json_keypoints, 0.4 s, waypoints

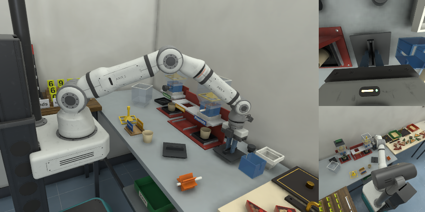R 654 -357 39, 0 -1 -100, -3 -100 1, 16. Base. Camera -147 -845 585, 56 74 -38, 82 -57 7
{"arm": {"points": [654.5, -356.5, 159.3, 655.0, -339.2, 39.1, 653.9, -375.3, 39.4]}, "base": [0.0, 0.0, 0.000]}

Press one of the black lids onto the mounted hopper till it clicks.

{"arm": {"points": [647.4, -353.3, 319.4, 647.6, -343.9, 199.3, 647.0, -363.9, 199.4]}}
